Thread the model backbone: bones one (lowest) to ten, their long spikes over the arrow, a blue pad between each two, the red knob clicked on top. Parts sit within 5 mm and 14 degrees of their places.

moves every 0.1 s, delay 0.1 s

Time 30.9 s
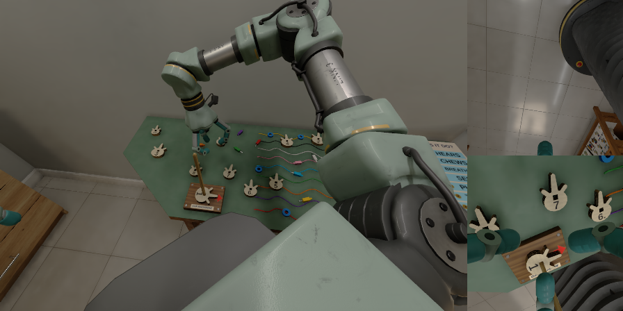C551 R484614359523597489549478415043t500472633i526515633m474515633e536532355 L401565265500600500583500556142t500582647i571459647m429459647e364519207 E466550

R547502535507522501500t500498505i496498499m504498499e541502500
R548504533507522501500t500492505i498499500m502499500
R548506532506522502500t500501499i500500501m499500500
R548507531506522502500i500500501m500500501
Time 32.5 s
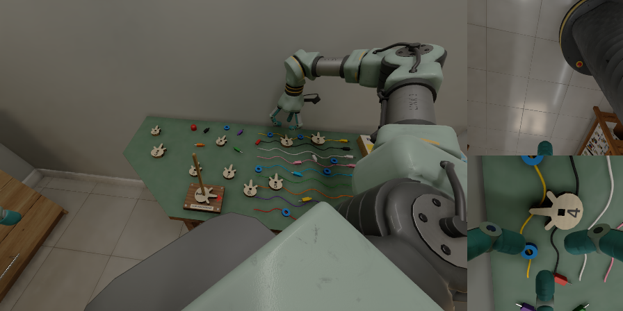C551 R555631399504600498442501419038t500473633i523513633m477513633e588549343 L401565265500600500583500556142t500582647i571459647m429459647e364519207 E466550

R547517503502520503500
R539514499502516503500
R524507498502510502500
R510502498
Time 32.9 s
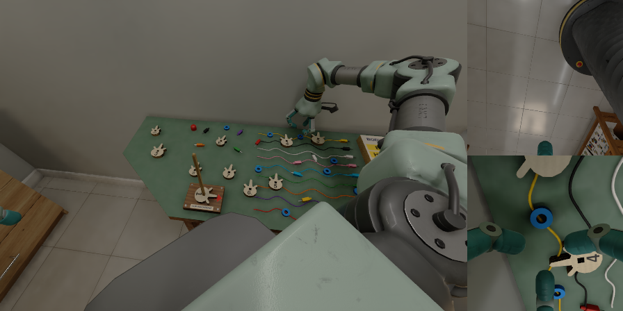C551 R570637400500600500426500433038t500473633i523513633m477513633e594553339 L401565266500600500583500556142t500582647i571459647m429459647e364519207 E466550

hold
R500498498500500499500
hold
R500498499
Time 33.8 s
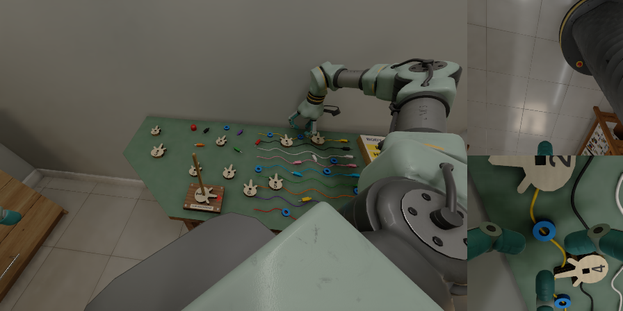C551 R571642401500600500425500433038t500473633i523513633m477513633e593555340 L401565266500600500583500556142t500582647i571459647m429459647e364519207 E466550

R500525499
R500515499
R500508499
R500503499
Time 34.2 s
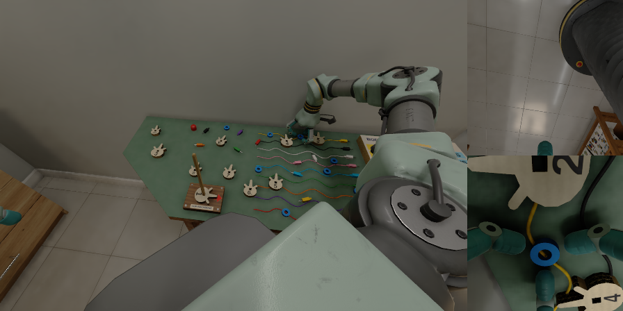C551 R571650401500600500425500433038t500473633i523513633m477513633e591558341 L401565265500600500583500556142t500582647i571459647m429459647e364519207 E466550

hold
hold
Rt500504500i496498500m504498500
Rt500505500i495498500m505497500
Ri495497500
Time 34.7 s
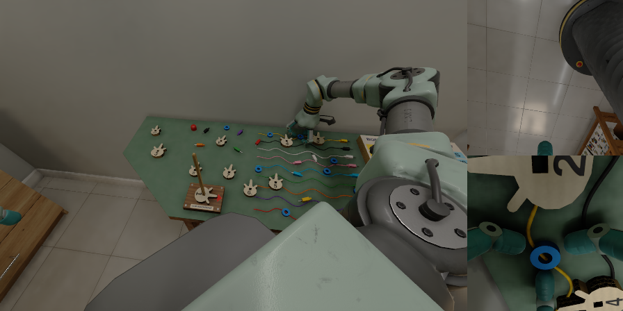C551 R571650401500600500425500433034t500475633i522512633m478512633e590558341 L401565266500600500583500556142t500582647i571459647m429459647e364519207 E466550

Rt500504500i495497500m505497500
Ri496497500m505497500
Rt500503500i496497500
Rt500501500i495497500
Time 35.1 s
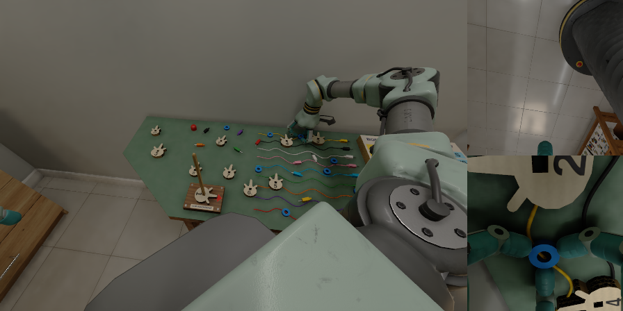C551 R571650401500600500425500433023t500479633i516509633m484509633e590558341 L401565266500600500583500556142t500582647i571459647m429459647e364519207 E466550

Rt500501498i498499498m502499498
Rt500503497i496498496m505497496
Ri497498497
Rt500504499i496498498m505497498
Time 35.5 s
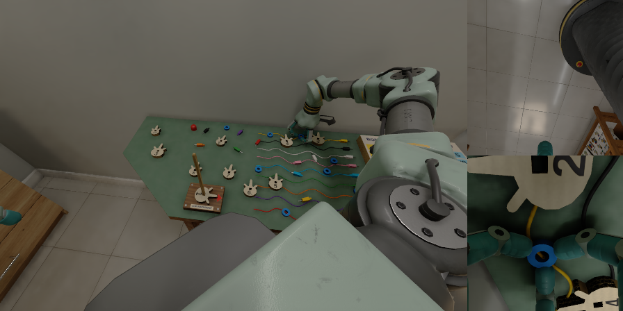C551 R571650401500600500425500433020t500479632i514508632m485509632e590558341 L401565266500600500583500556142t500582647i571459647m429459647e364519207 E466550

Rm504497499
Ri496497498
Rm504497498
hold
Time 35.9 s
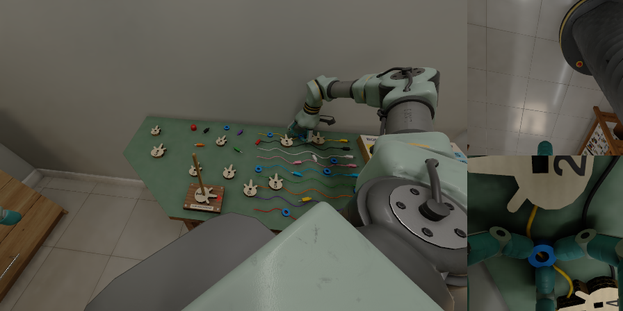C551 R571650401500600500425500433019t500480632i514508632m486508633e590558341 L401565266500600500583500556142t500582647i571459647m429459647e364519207 E466550

hold
R499484498500497500500
R497470496500494500500e507485496
R493455493500488500500
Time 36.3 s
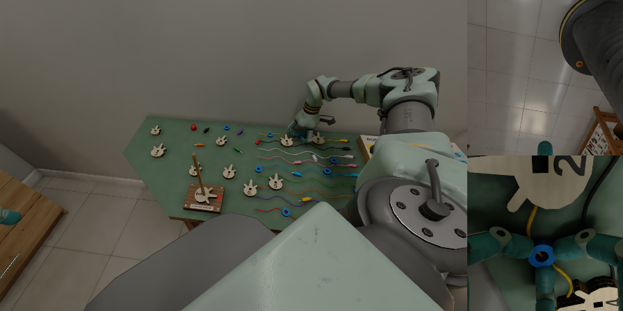C551 R571648400500600500427500432018t500480632i514508632m486508632e592556340 L401565265500600500583500556142t500582647i571459647m429459647e364519207 E466550

R489449490500483500500
R485447487500479500500
R482448485500478500500
R478450482499478500500
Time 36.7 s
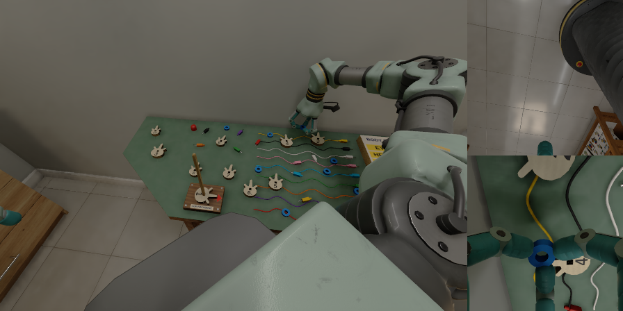C551 R567630397500600501443500418018t500480632i514508632m486508632e598550336 L401565266500600500583500556142t500582647i571459647m429459647e364519207 E466550

R475452481499478500500
R472454479499478500500
R470456477500478500500
R469459474500478500500
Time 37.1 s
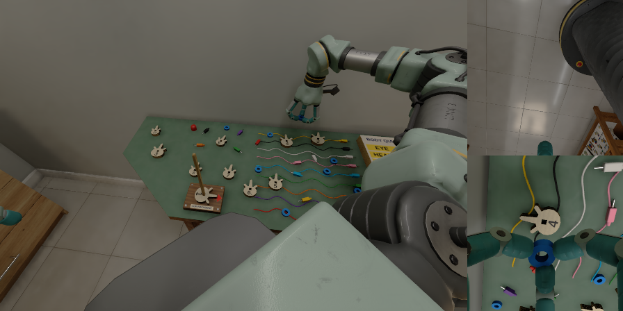C551 R557614391500600500468500405018t500480632i514508632m486508632e600546334 L401565266500600500583500556142t500582647i571459647m429459647e364519207 E466550

R467461473500478500500
R465464472499478500500t500503498i497497498m503496497
R463466472499478500500e487480508
R462469470499478500500e485479509
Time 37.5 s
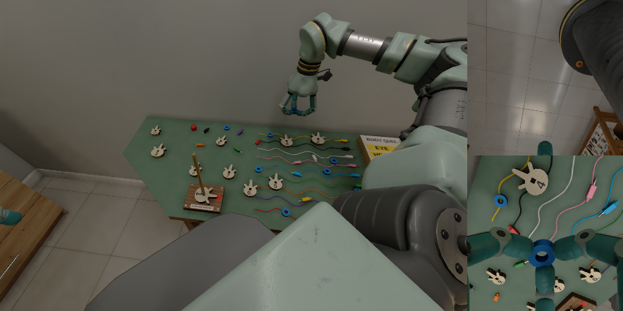C551 R545600382500600500495500400018t500480632i514508632m486508632e598542335 L401565266500600500583500556142t500582647i571459647m429459647e364519207 E466550

R461470469500478500500e484479509
R460473468500478500500e481482511
R459476468500477500500
R459479467499478500500
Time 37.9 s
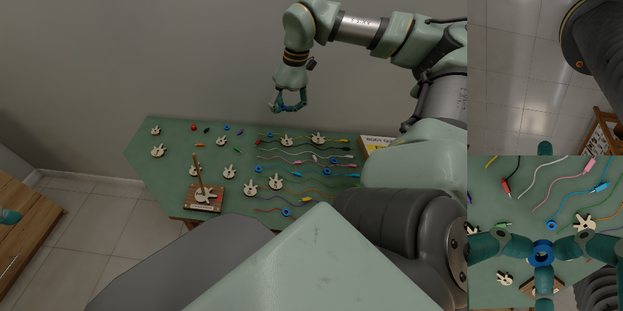C551 R531590371500600500523500403018t500480632i514508632m486507632e592535338 L401565266500600500583500556142t500582647i571459647m429459647e364519207 E466550

R458481467499478500500
R457483466499478500500
R457485466500478501500
R456487465500478501500
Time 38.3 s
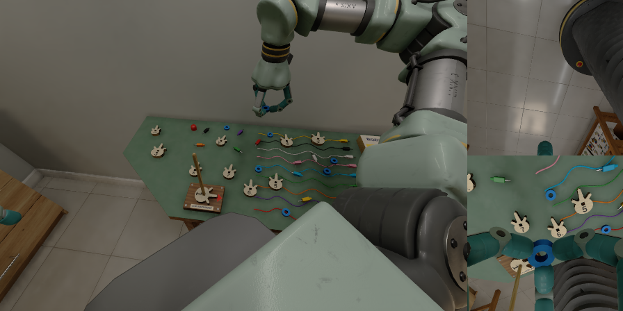C551 R516584359501600500549500413018t500480632i514508632m486507632e582528343 L401565266500600500583500556142t500582647i571459647m429459647e364518207 E466550

R456489465500478501500
R456491465499478500500
R456493466499478500500e455482511
R456495466499478500500
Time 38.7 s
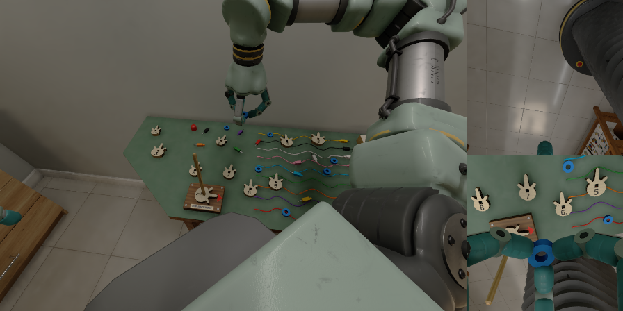C551 R500580347501600500571500430018t500480632i514508632m486507632e568522348 L401565266500600500583500556142t500582647i571459647m429459647e364518207 E466550

R456496465500478501500
R456498465500478501500
R457499466500479501500i498497499
R462501469499481501500
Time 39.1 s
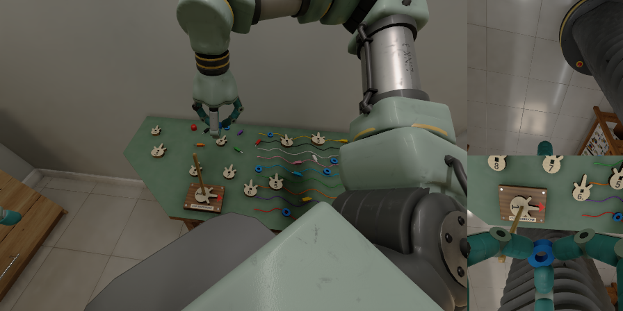C551 R484579335501600500588499452018t500480632i514508632m486507632e549517350 L401565266500600500583500556142t500582647i571459647m429459647e364518207 E466550

R469501475499484501500
R481501484500490501500
hold
R500499498
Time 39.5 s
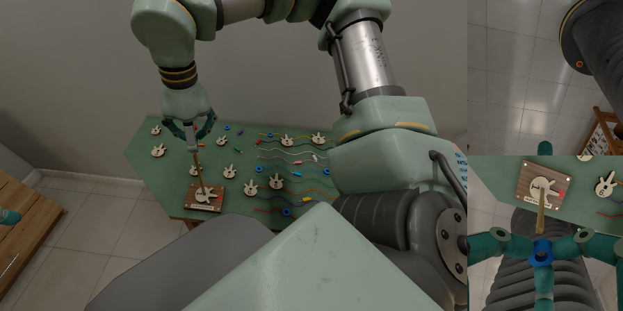C551 R473580327500600500595500468018t500480632i514507632m486507632e539516351 L401565265500600500583500556142t500582647i571459647m429459647e365518207 E466550

hold
R502498500499500500500
hold
R501499499
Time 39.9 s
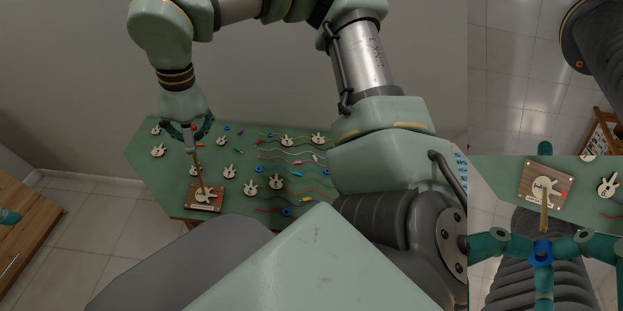C551 R473580327500600500595500469018t500480632i514507632m486507632e539516351 L401565265500600500583500556142t500582647i571459647m429459647e364518207 E466550

hold
hold
hold
R502499500
hold
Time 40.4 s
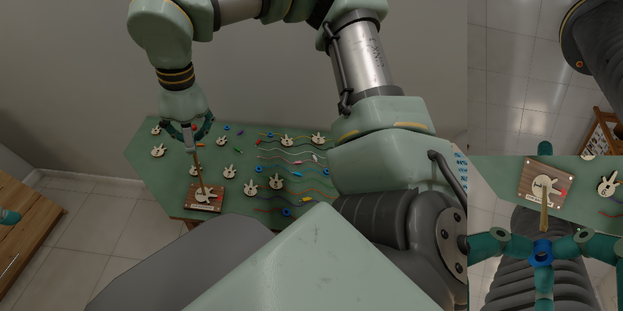C551 R473580327500600499595499469018t500480632i514507632m486507632e539516351 L401565265500600500583500556142t500582647i571459647m429459647e364519207 E466550

hold
R501499499
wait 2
R501508499501500500500
R502517499
R502521499
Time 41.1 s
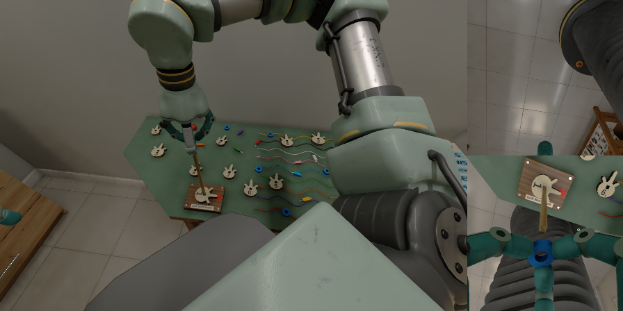C551 R473582327500600500595500469018t500480632i514507632m486507632e539518351 L401565265500600500583500556142t500582647i571459647m429459647e364519207 E466550

R501518499
R501513499500500501500
R501509499
R501506499
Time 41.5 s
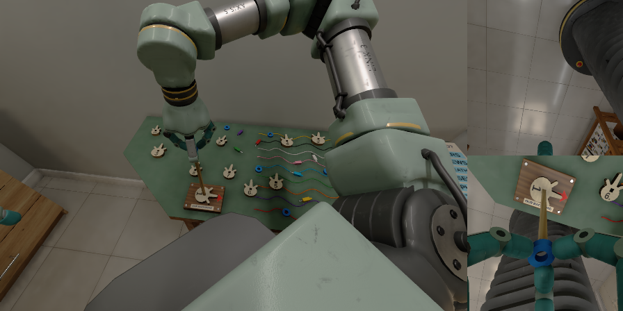C551 R474588327500600500595500469018t500480632i514507632m486507632e538521352 L401565265500600500583500556142t500582647i571459647m429459647e364519207 E466550

R501504499
R501504499
R501503500
R501503500
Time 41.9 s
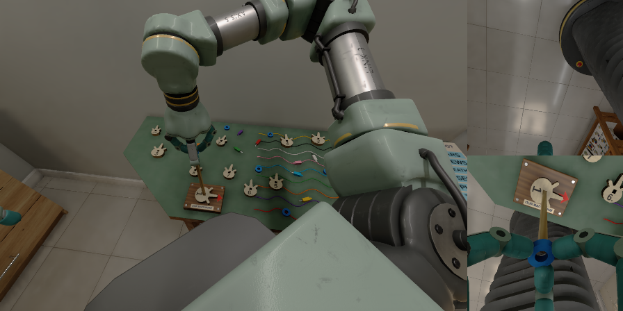C551 R473590327500600500595500469018t500480632i514507632m486507632e538523353 L401565265500600500583500556142t500582647i571459647m429459647e364518207 E466550

R501504499
R501505499t500502499m502498498
R501507500i498498498m503497498
R501509500499500497500t500503499
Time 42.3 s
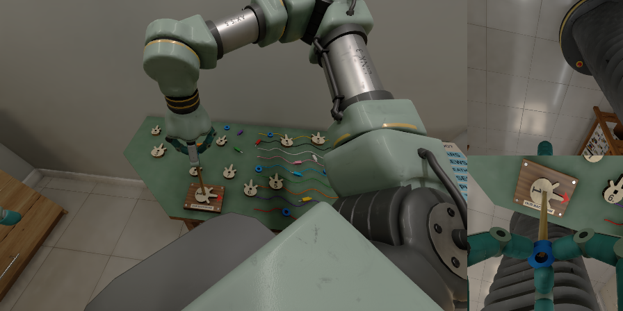C551 R473592327500600500595500469018t500480632i514507632m486507631e538524353 L401565266500600500583500556142t500582647i571459647m429459647e364519207 E466550

R501510500498500494500
R500511499496500488500i498497498
R500511500495500483500
R499512499494500480500
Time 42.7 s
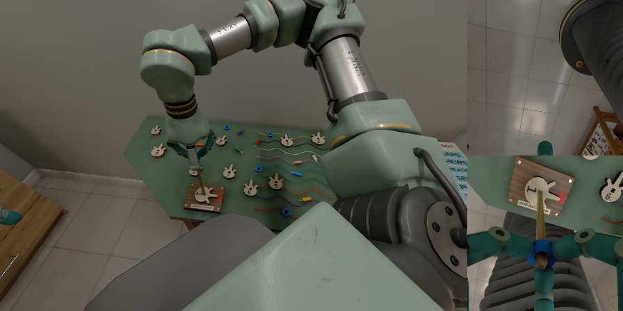C551 R474596327509600497595490469019t500479633i514507632m486507632e531525353 L401565266500600500583500556142t500582647i571459647m429459647e364519207 E466550

R500513500493500479500
R500515500493500479500
R501515500493500479500
R501515500493500479500
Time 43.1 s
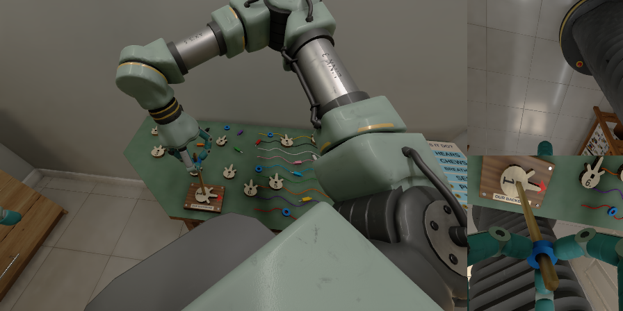C551 R474600327535593488588463471020t500480632i515508632m485508632e517526351 L401565266500600500583500556142t500582647i571459647m429459647e364519207 E466550

R501518500494500480500
R501530499496499486500
R501542499
R502550500
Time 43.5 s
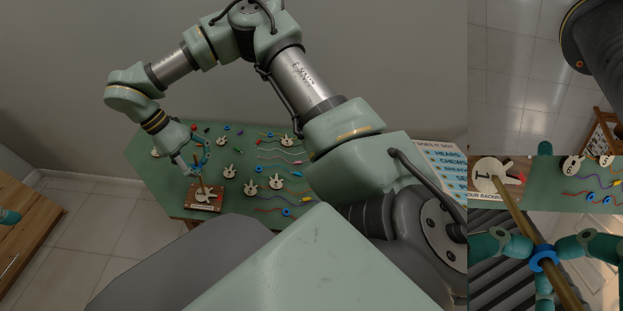C551 R475608326554582483578443474020t500480632i515508632m485508632e506533349 L401565266500600500583500556142t500582647i571459647m429459647e365519207 E466550

R502552500
R502552500
R501551499
R501540500i494498497m505498497
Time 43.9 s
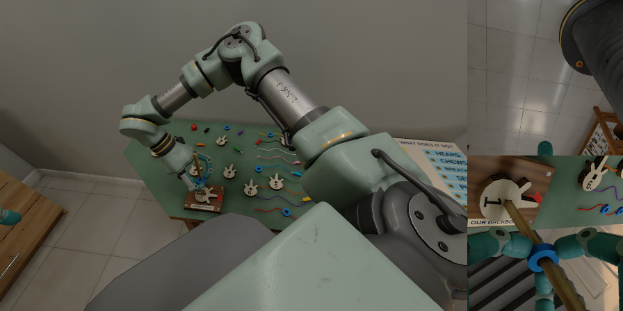C551 R475627326555582483578443475019t500481631i516508632m485507632e502547350 L401565265500600500583500556142t500582647i571459647m429459647e364518207 E466550

R502527499t500501500i497500499m503500499
R502512499t500499500i501502501m498502501
Rt500498500i505502502m496502502
Rt500496501i506503502m494503502
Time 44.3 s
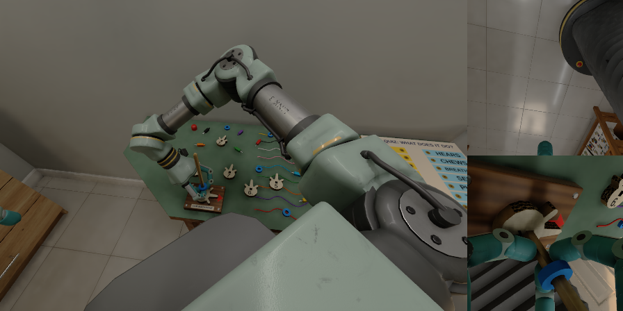C551 R475637326555582483578443475014t500482631i512507631m488506630e502552349 L401565265500600500583500556142t500582647i571459647m429459647e365518207 E466550

Rt500495500i506503501m494503501
Rt500493501i508505501m491505501
hold
hold
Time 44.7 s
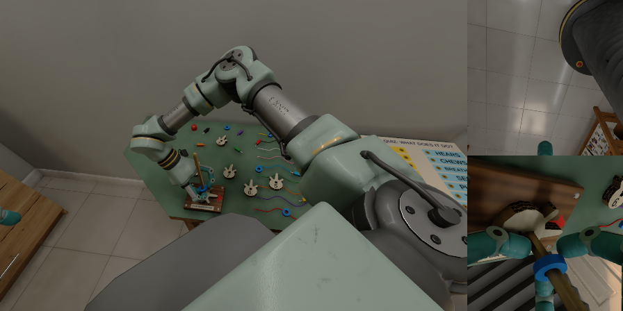C551 R475637326554582483578443475030t500476631i520511632m480511632e502552350 L401565265500600500583500556142t500582647i571459647m429459647e364518207 E466550

Rt500499501m498502500
hold
hold
hold
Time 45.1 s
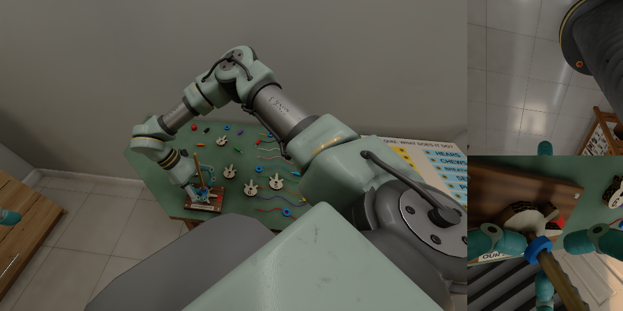C551 R475637326554582483578443475036t500474633i523513633m477513632e502552350 L401565265500600500583500556142t500582647i571459647m429459647e364518207 E466550

R490491505
R479482513
R471472526
R474469537
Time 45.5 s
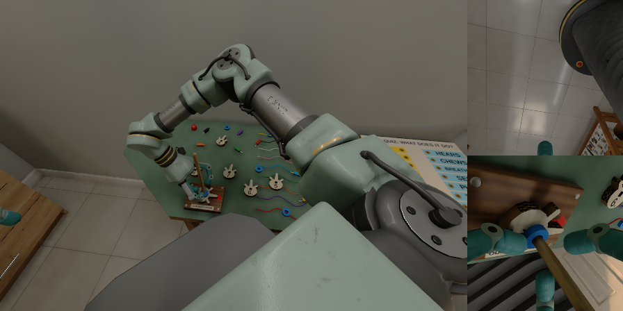C551 R470633329554582483578443475037t500474633i523513633m477513632e497548347 L401565265500600500583500556142t500582647i571459647m429459647e364518207 E466550

R488470547
R505474554t500496500i503502500m497502500
R523480555499500501500t500492504i510507508m490506508
R534486554499498502500t500486511i514509513m486508513
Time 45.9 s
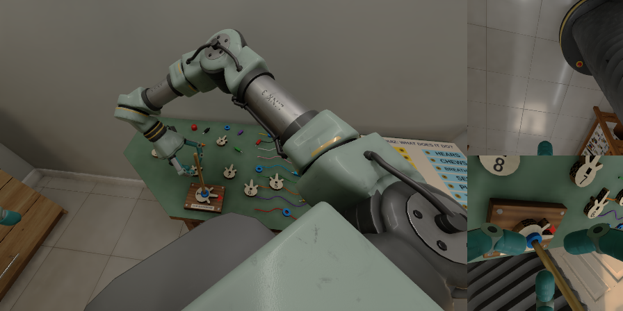C551 R466623346554582482578443475040t500472633i524514633m476514633e498541347 L402565265500600500583500556142t500582647i571459647m429459647e365518207 E466550

R543492550497493505500t500485513m489507512e538497517
R547495547496488508500i507504506m493504507e547497518
R551497543494485510500e552499518
R553499541494483511500i501500501
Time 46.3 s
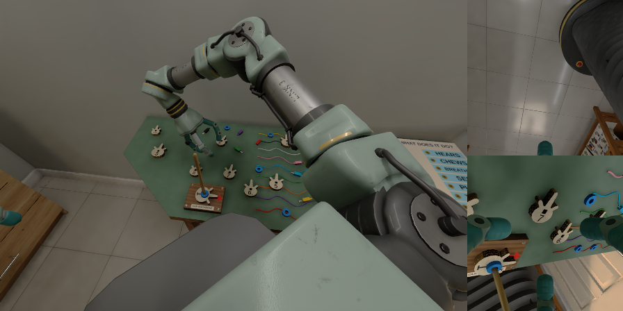C551 R481621365550585483584448485072t500456647i538522646m462522646e514539353 L401565265500600500583500556142t500582647i571459647m429459647e364519207 E466550

R555501538494483511500
R556502536495482512500e558502509
R557503533495482511500e561506505
R558504531495482511500
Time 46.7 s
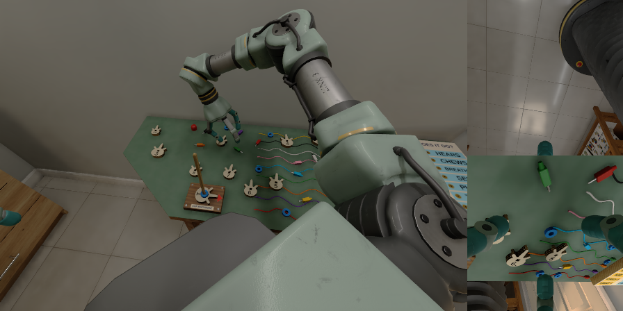C551 R500621379541590487591460508073t500455647i539522646m461522647e536539357 L401565265500600500583500556142t500582647i571459647m429459647e364519207 E466550

R560505529496482510500
R561506527497482510500
R562507524497481511500e556510492
R562507521497481511500e554514490
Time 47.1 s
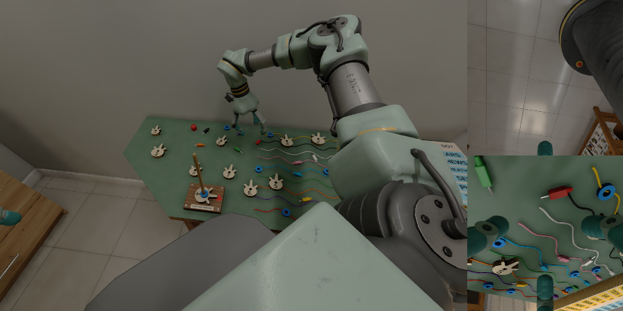C551 R521624389531594490591473530073t500455647i539522646m461522647e557541355 L401565265500600500583500556142t500582647i571459647m429459647e364519207 E466550

R563508518498481510500
R564508516499481509500
R564509512499481509500
R564510508500481510500
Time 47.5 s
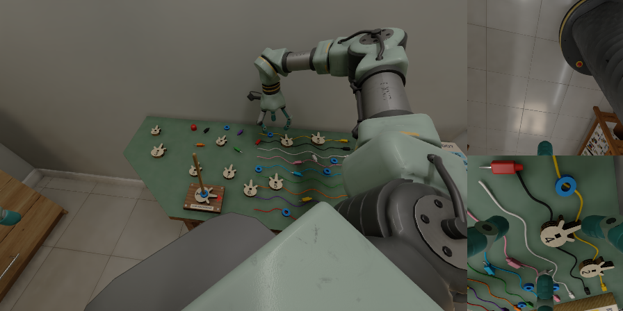C551 R544627396521598493584486552073t500455647i539522646m461522647e577545349 L401565265500600500583500556142t500582647i571459647m429459647e364518207 E466550

R564511502500481510500e546516477
R565512497501481509500e545516474
R565513491501481508500e544515470
R562513485502481508500e542512468
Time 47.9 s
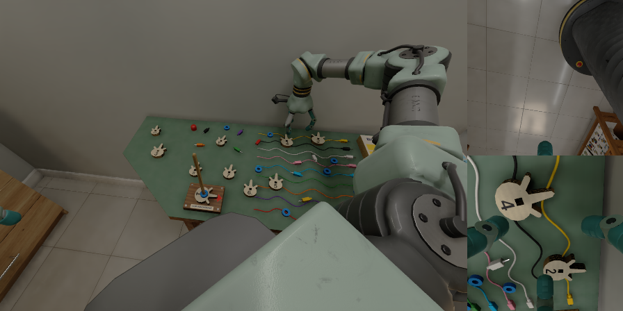C551 R567632398510599496570496571073t500455647i539522646m461522647e594550339 L401565265500600500583500556142t500582647i571459647m429459647e364519207 E466550

R553511480502483508500
R541508479502485506500
R524504484501491504500
hold
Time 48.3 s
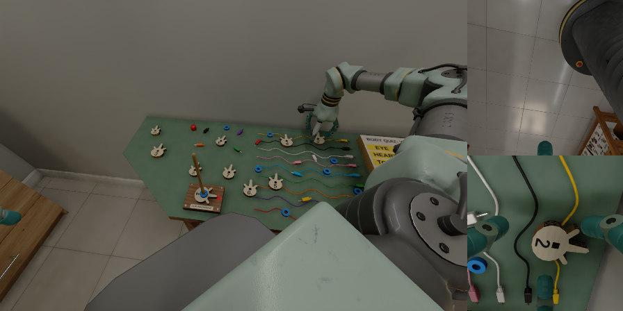C551 R583636392501600499556500583073t500455647i539522646m461522647e604553330 L401565266500600500583500556142t500582647i571459647m429459647e363519207 E466550

hold
hold
hold
hold
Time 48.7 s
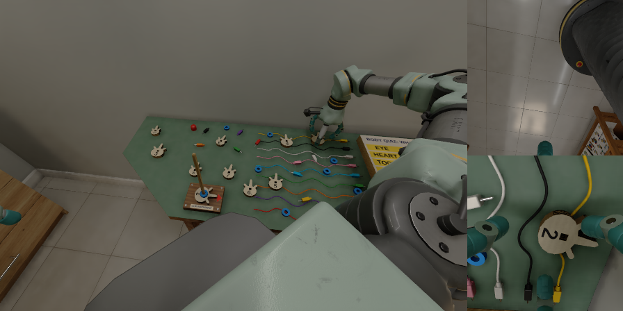C551 R586637391500600500553500585073t500455647i539522646m461522647e607554327 L401565266500600500583500556142t500582647i571459647m429459647e364519207 E466550

hold
hold
R499497498
hold
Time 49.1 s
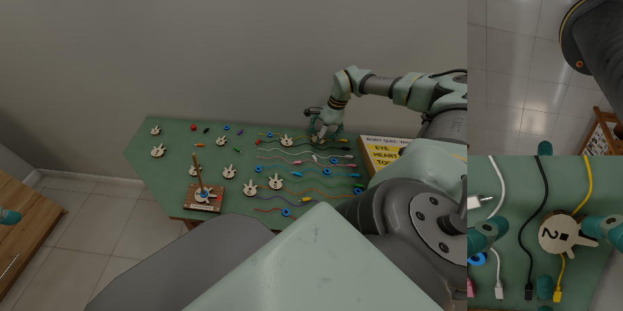C551 R586637390500600500553500585073t500455647i539522646m461522647e606554328 L401565266500600500583500556142t500582647i571459647m429459647e364519207 E466550

hold
hold
R498507499
R496515498
R496521498
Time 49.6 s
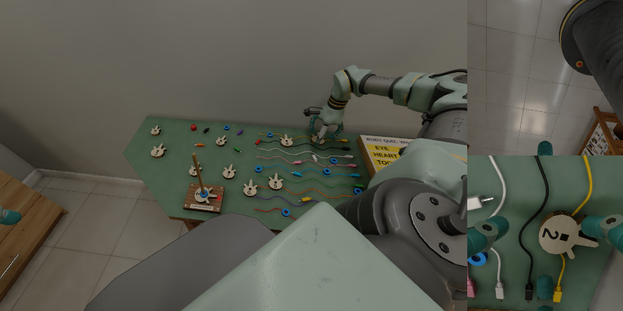C551 R585637390500600500553500585073t500455647i539522646m461522647e606554328 L401565266500600500583500556142t500582647i571459647m429459647e364519207 E466550

R498519498
R500514499
R500509499t500504496i495498495m504498496
R500505499t500509492i489494487m510494487
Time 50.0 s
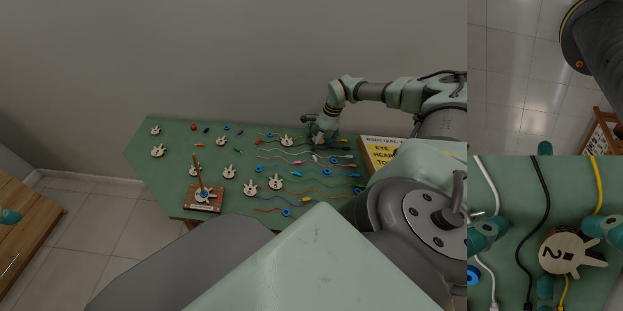C551 R585645390500600499553500585073t500455646i539522646m461522647e604555330 L401565266500600500583500556142t500582647i571459647m429459647e364519207 E466550

R500503498t500511488i490495487m510494487
R500501498t500509494i499499501m501499501
R500501499t500503502i497500505m503500505
Rt500497506i496499505m504499505
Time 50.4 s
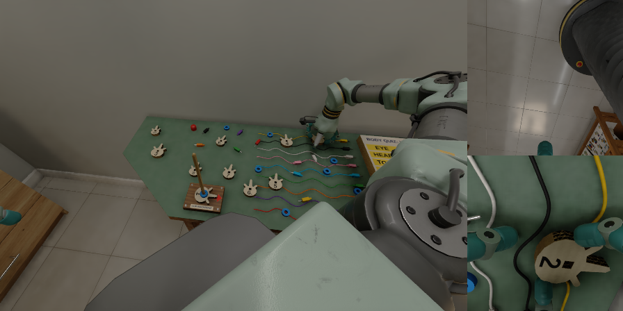C551 R585647390500600499553500585056t500468636i533518639m466518639e603555331 L401565266500600500583500556142t500582647i571459647m429459647e364519207 E466550

Rt500499502i493497498m507497498
hold
hold
hold
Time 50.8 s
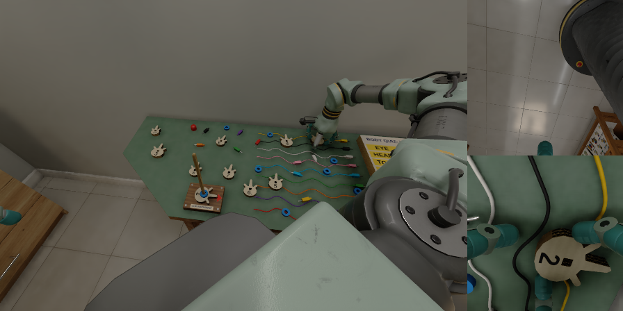C551 R585648390500600500553500585054t500466640i532516640m467517641e603555331 L401565266500600500583500556142t500582647i571459647m429459647e364519207 E466550

Rm506499498
hold
hold
hold
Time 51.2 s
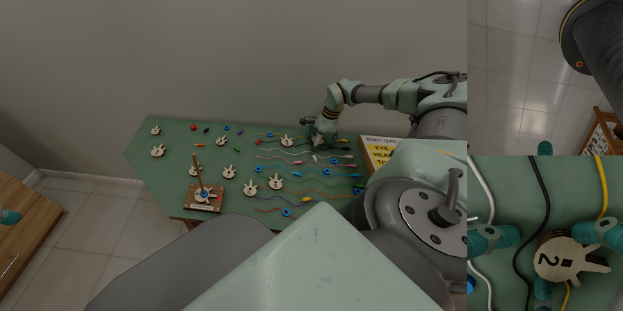C551 R585648390500600500553500585054t500467639i532516640m467516640e603555331 L401565266500600500583500556142t500582647i571459647m429459647e364519207 E466550

hold
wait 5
R496484497501502500500
R491469496500505500500
R480456493500510500500
